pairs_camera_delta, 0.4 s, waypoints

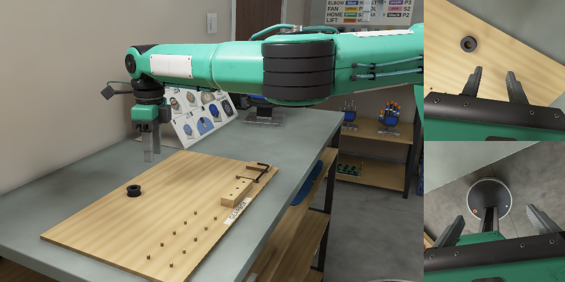R 498 -383 1157, 0 95 33, 62 -25 74, 110. L -137 27 865, 1 94 33, 18 -33 93, 43. Base. Camera 403, 0 -94 -33

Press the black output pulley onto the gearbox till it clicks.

R: position x=+0 y=+0 z=+0 | L: position x=-37 y=+41 z=-40 rotation rx=-0.4 ry=-4.5 rz=-1.4 | base forward=+0 left=+0 turn_left=+0.0
